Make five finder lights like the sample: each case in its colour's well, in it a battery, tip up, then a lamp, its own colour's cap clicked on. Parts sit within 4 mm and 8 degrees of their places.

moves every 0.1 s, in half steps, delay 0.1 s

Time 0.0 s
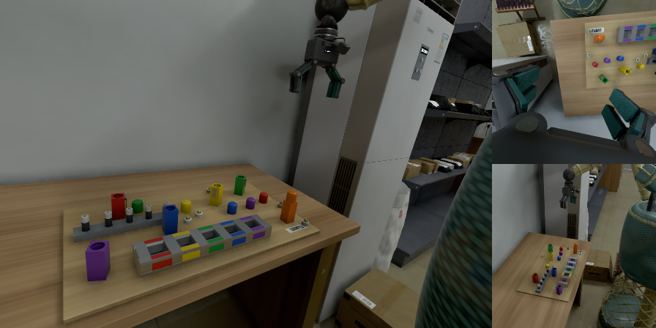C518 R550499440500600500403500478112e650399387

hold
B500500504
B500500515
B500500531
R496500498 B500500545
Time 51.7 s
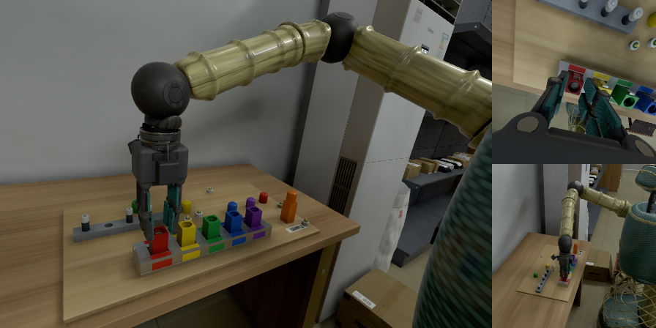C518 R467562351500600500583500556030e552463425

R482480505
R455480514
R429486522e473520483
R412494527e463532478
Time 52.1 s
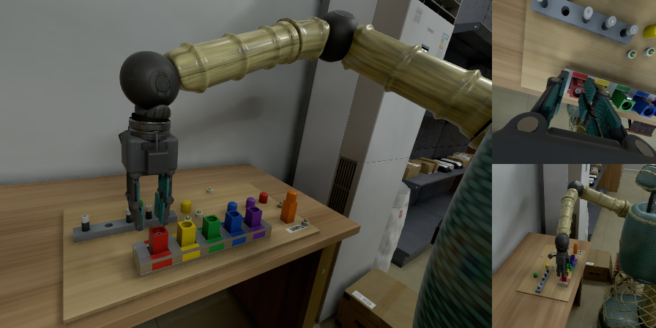C518 R460559353500600500582500557030e551463424

R406498529e459534472
R406500529e458534466
R406502527e456536462
R413508525502500502500e458536462
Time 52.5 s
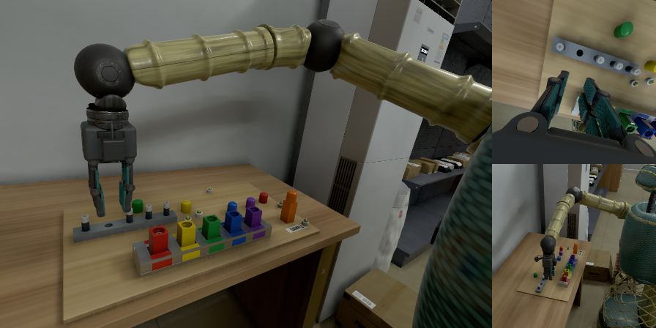C518 R440558359501600499582500557030e542470418

R425512524e462536464
R449520515
R473526509
R490520503
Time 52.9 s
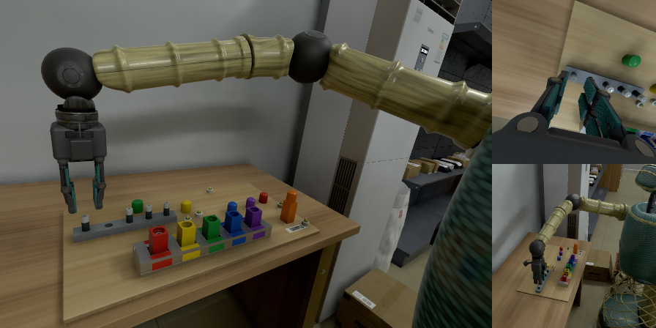C518 R426562363501600500583499556030e534478410

R498512500
hold
hold
hold
R500508500500500500490
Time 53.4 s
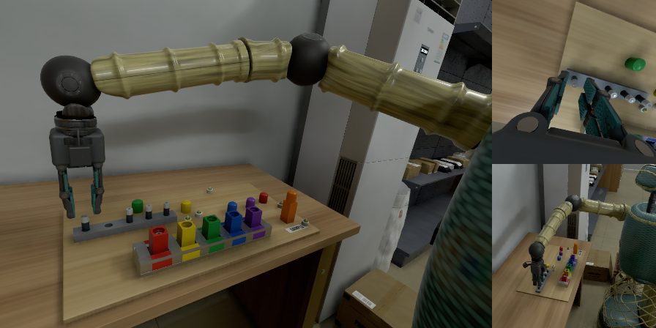C518 R425564364500600500583500556030e533480409

R500516500
R500520500
R502518500
R502514500
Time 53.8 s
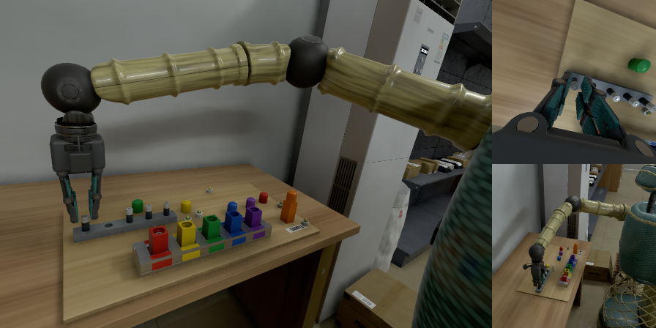C518 R425568364500600500583500556020e533481409

R500510500
hold
hold
hold
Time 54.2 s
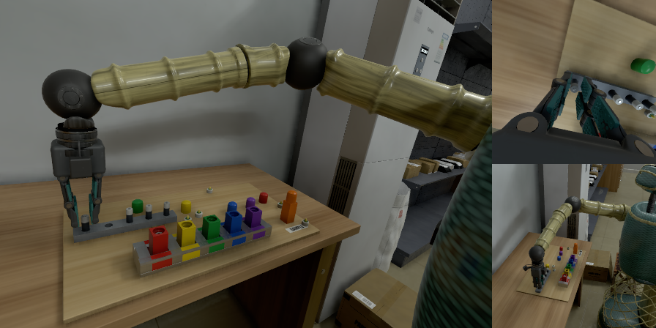C518 R425570364500600500583500556020e533482409

R500500500500500500480
hold
hold
hold
hold
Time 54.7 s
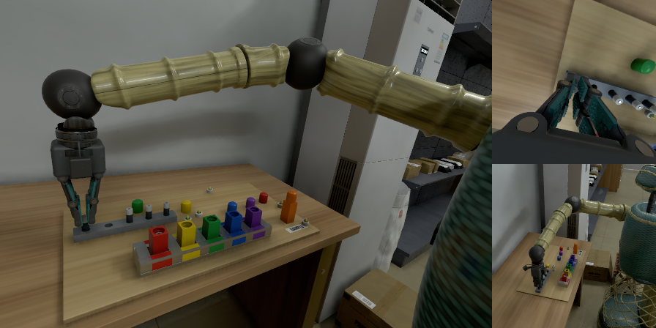C518 R425570364500600500583500556008e532482409

hold
hold
hold
R500484500
R502464500e506486504
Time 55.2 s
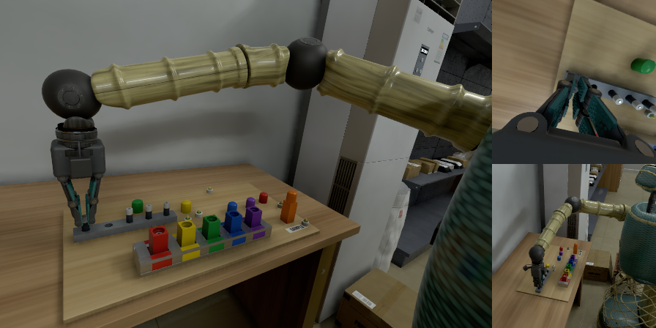C518 R425570364500600500583500556008e532482409

R504444500e510476505
R512434499e516464507
R540436494e531452522
R571448492e548446539
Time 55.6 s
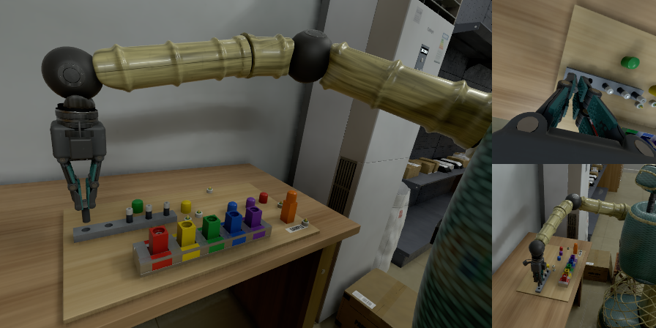C518 R426559364500600500583500556008e535477410

R591464493e557450549
R597474491e559456549
R601484489e560460547
R603488490e558464543
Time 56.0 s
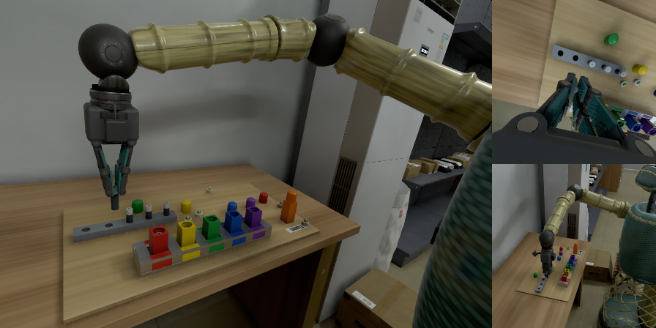C518 R444550362499600501582501557008e546465420

R603488490e560464541
R601490489e558468537
R591494491e552472531
R577500492e541482524
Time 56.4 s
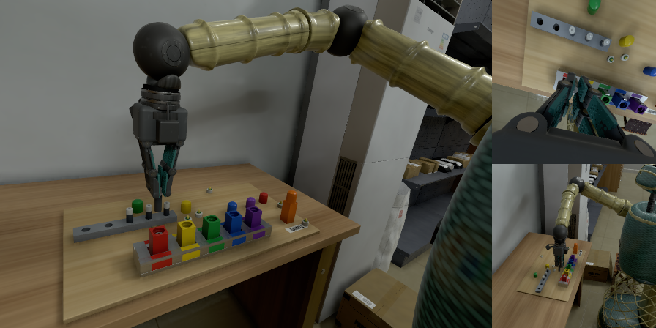C518 R466548360499600501582500557008e560457429

R550508495e525494517
R526516495
R510518499
R502512500
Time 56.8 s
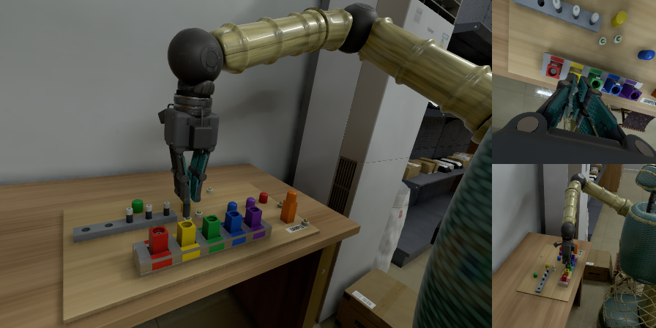C518 R478549359500600500582500557008e566455433

R500506500
hold
hold
hold
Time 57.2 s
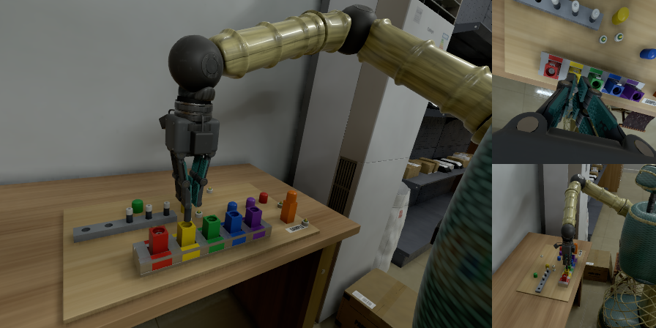C518 R478551359500600500583500556008e565455433

R500512500
R500524498
R500536498
R500540500e490522505
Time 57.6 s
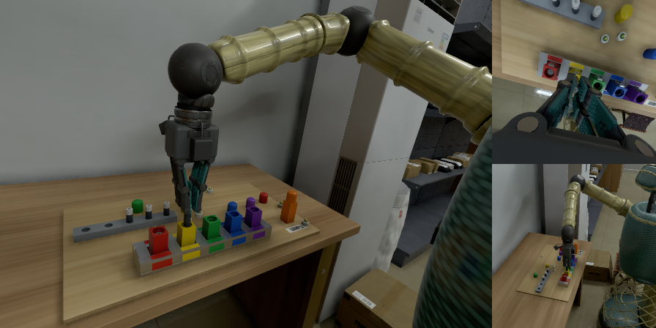C518 R478554358500600500583500556008e564456433

R500534500
R500526500
R500516500
R500512498
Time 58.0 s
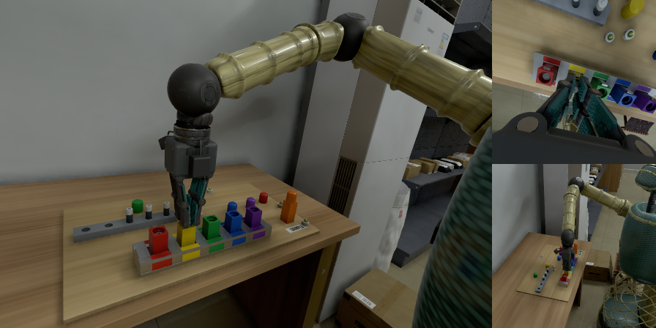C518 R478561359500600500582500557008e562460433

hold
hold
hold
R500500500500500500522
hold
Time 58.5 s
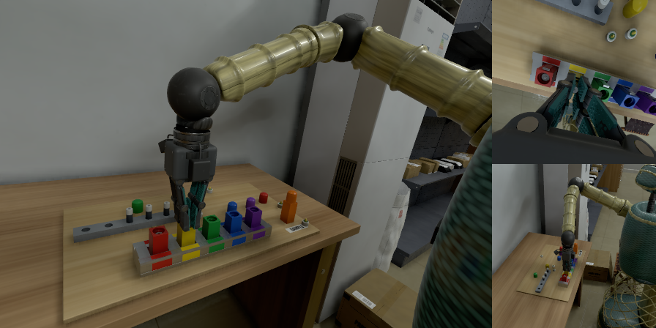C518 R478562358500600500582500557008e562461433

hold
hold
hold
hold
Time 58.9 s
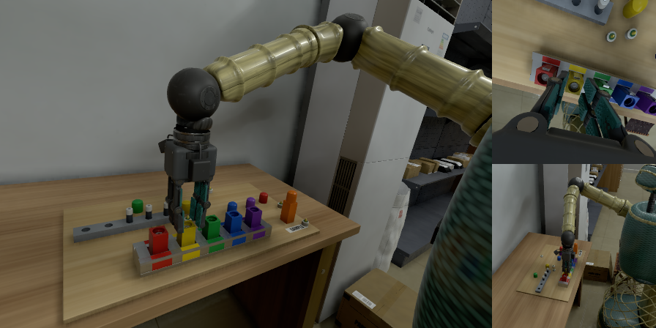C518 R478563358500600500582500557030e562461433

hold
hold
hold
hold
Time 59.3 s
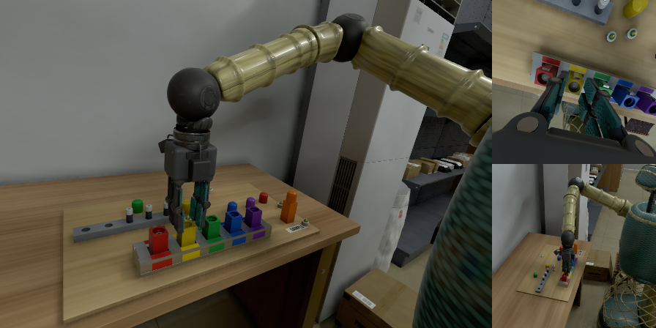C518 R478563358500600500582500557030e562461433

R492488504
R477478511
R449478525e488510495
R422486538e476524493
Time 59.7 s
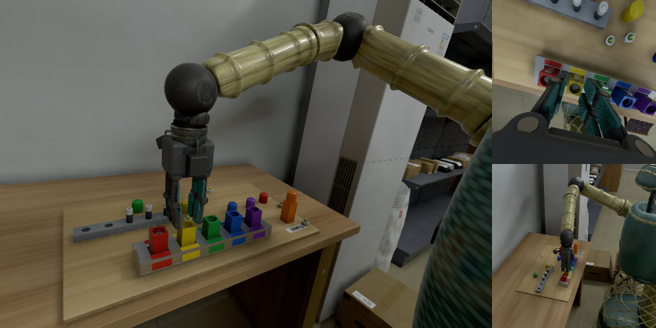C518 R476560360500600500583500556030e562460432

R405494545e467530486
R403500545e463532482
R408506543e459536478
R414512541e461536478
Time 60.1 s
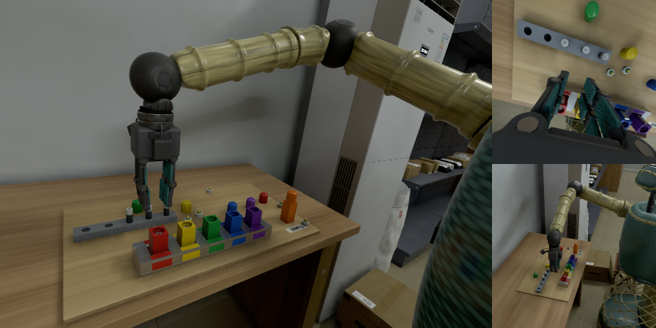C518 R457558368501600500582499557030e555466430

R438522531
R463528518
R483522509
R496514502
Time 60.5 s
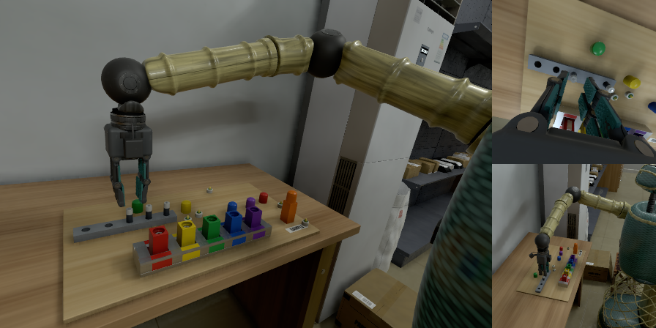C518 R443562375501600500583499556030e548473426

R500508498500500502500
hold
hold
hold
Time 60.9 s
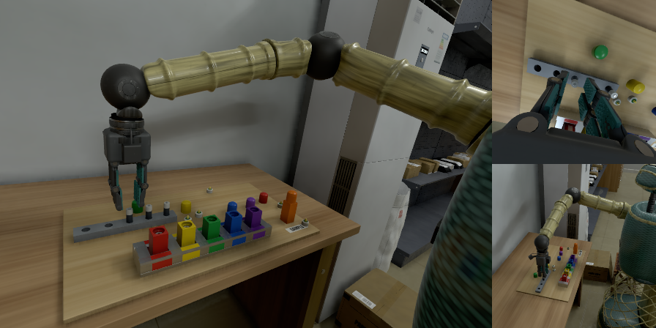C518 R443564375500600500583500556030e547474426

R502508500500500500490
R500516500
R500518500
R500516500
R500514500
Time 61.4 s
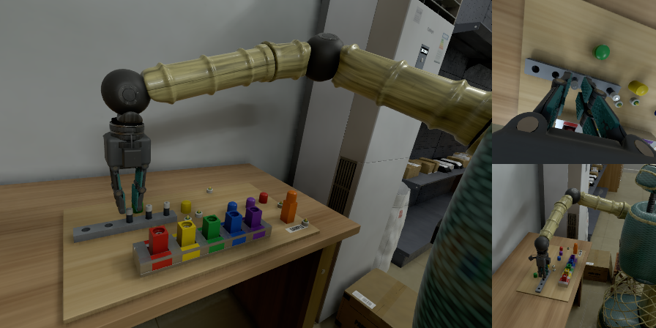C518 R443567375500600500583500556020e547475426

R500510500
hold
hold
R500500500
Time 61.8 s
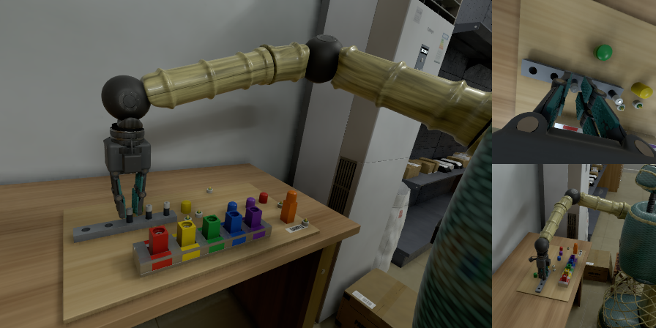C518 R443569376500600500583500556020e546476426

hold
R500500500500500500480
hold
hold
hold
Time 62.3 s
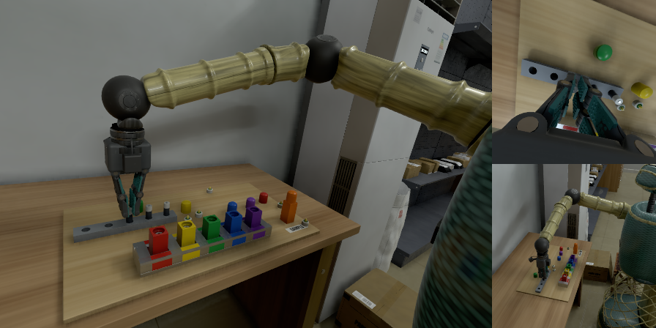C518 R443570376500600500583500556008e546476426

hold
hold
R500482498e504496502
R502460498e508486502
R508438498e514468501
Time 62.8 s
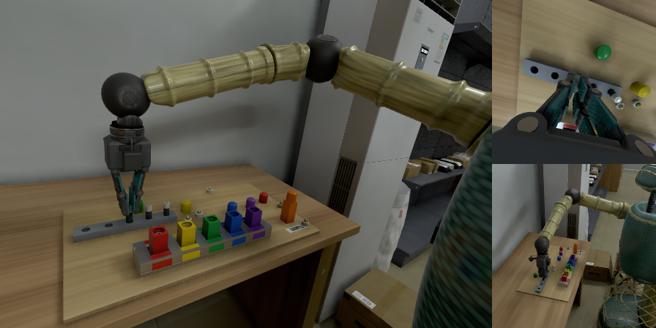C518 R443567375500600500583500556008e547476426

R518426497e522456503
R549432491e539452518
R579448484e554452531
R599466481e562456535
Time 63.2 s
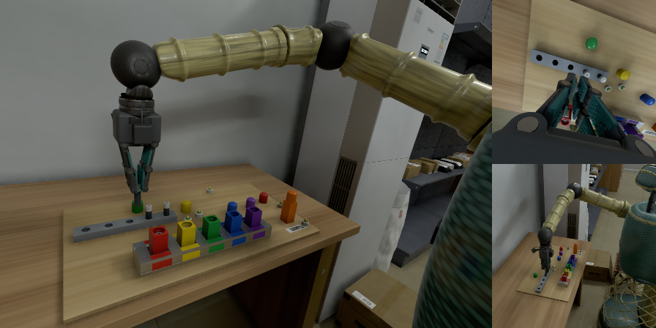C518 R448554374500600500583500556008e552467428

R605478480e564458534
R607486478e562464531
R605490478e561470529
R599492479e555474525
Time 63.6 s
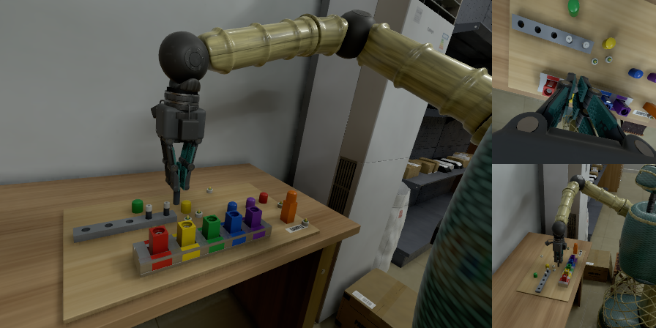C518 R473548370499600500582501557008e566458435

R587496483e547480521
R561508487e529492516
R534516494e512502509
R514518497e502506504
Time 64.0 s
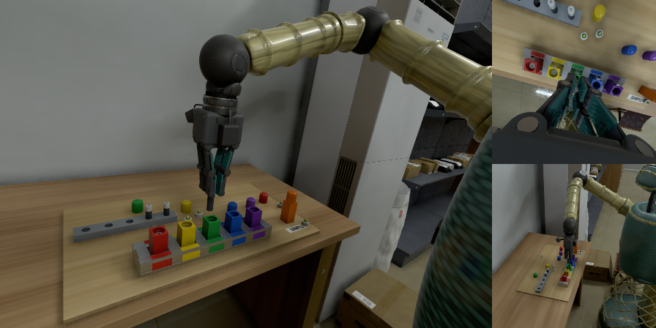C518 R489548367499600500582501557008e577453440

R504514498
hold
hold
hold
R500512500
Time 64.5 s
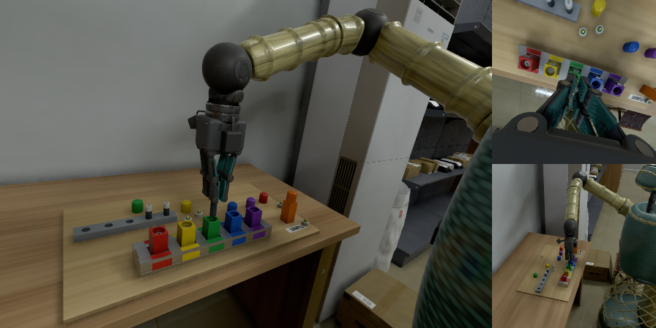C518 R490550366500600500582500557008e577454440

R500526500
R498538500
R498542498e486522503
R500534498e488520503
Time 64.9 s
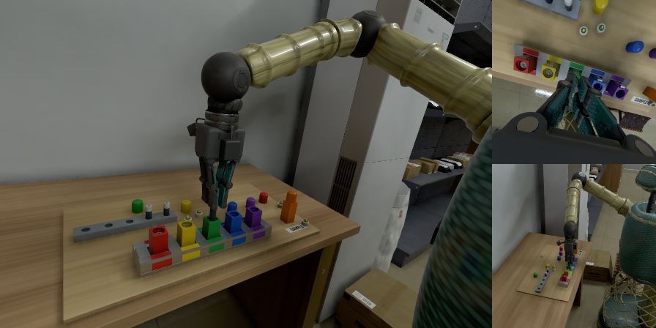C518 R490556367500600500583500556008e575456440

R502524500e494510502
R500516500e496508502
R500512500e496508502
R500506500
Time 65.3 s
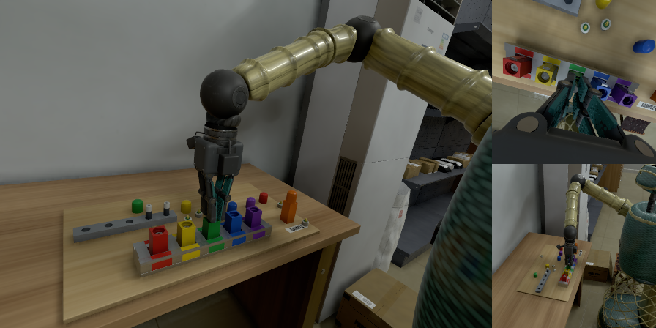C518 R490562366500600500582500557008e573459441

hold
hold
R500500500
R500500500500500500522
hold
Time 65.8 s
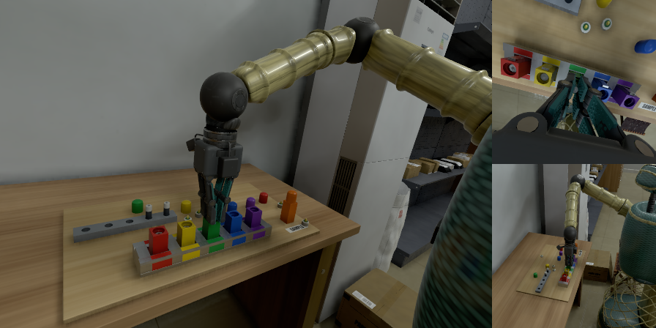C518 R490562366500600500582500557008e573459441

hold
hold
hold
hold
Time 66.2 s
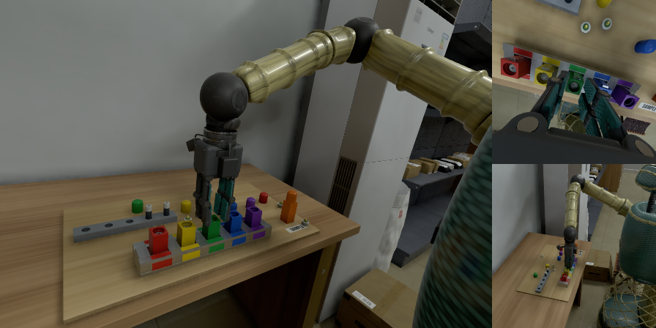C518 R490562366500600500582500557030e573459441

hold
R490488503
R475478509
R445480521e482506491
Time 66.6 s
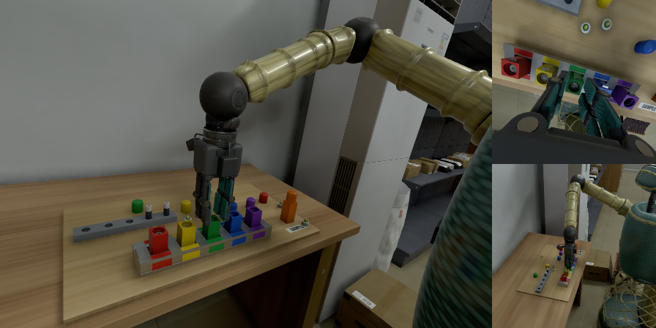C518 R489561367500600500582500557030e573459441

R416488534e467520486
R400496539e457528482
R396498540e451530477
R400502539e449532475
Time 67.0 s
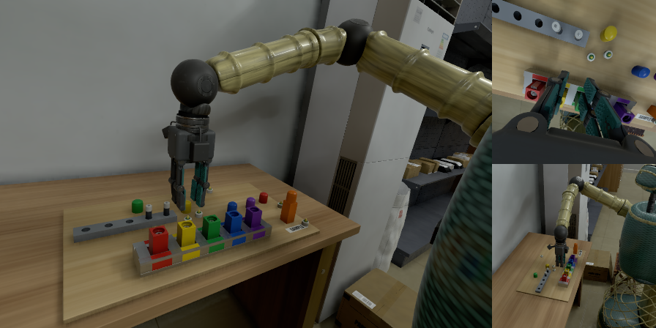C518 R473558373500600499583500557030e567463438

R408510535502500502500e451532475
R432522526e461532482
R459528516
R482522507
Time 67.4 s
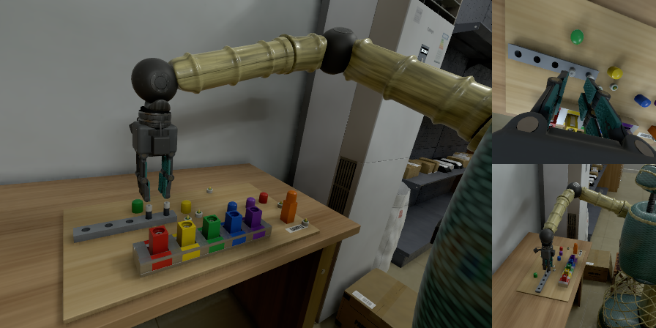C518 R454561380501600500583500556030e557470433

R494514502
hold
R500502500
hold
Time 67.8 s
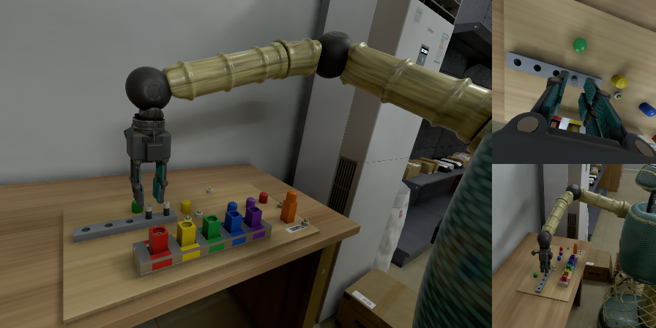C518 R451564381500600500583500557030e555472432

hold
R500508500500500500490
R500516500
R500520500
R500516500
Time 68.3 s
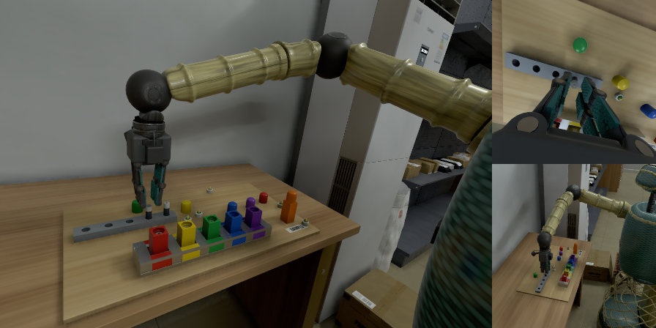C518 R451566381500600500583500556021e554473432

R502514500
R502512500
R500506498
hold
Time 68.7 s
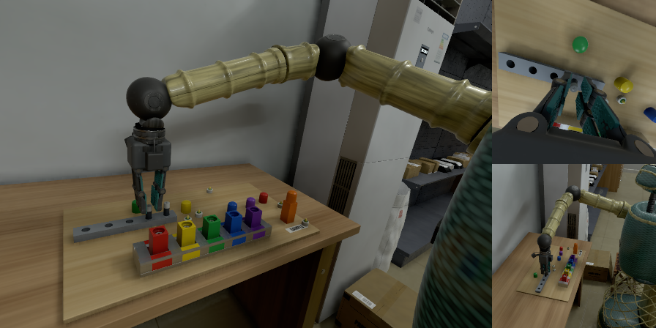C518 R452569382500600500583500556020e554474432

hold
hold
R500500500500500500480
hold
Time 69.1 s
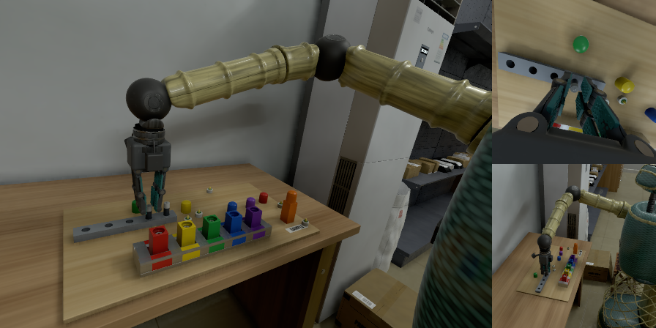C518 R451570381500600500583500556020e554474432

hold
hold
hold
hold
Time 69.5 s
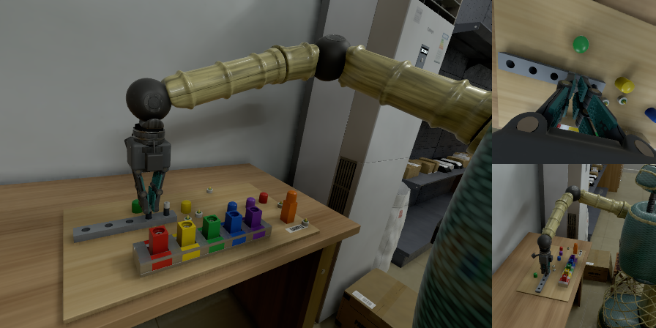C518 R451570381500600500583500556008e554474432

R500480500e504498502
R502460500e510486503
R510438499e518468503
R522426495e526458505
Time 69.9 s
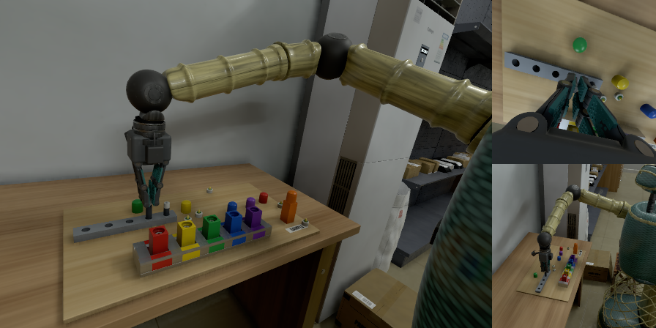C518 R452564381500600500583500556008e555473433

R553434491e543454516
R585452487e561452527
R603466486e570458534
R609476484e572464534
